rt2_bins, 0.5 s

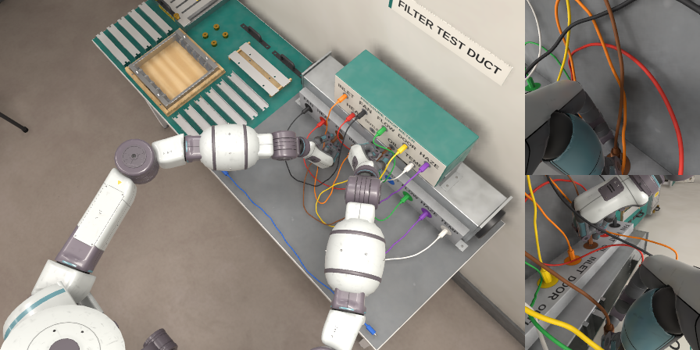R 1109 -52 211, 86 -14 -49, 5 98 -19, 1, tips 19 42 153, 24 71 155, 9 56 78. L 1091 136 52, 88 24 -42, 1 85 52, 1, tips 21 -43 153, 24 -73 155, 9 -56 78. Base. Camera 546 -370 1479, 18 37 -91, 75 -65 -12

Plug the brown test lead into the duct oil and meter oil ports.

0 130 128 128 128 128 128 255 129 135 126 129 122 126 128 128 129 129 128 128 128 128 128 255 128 122 126 129 134 126 128 128 129 128 128 128
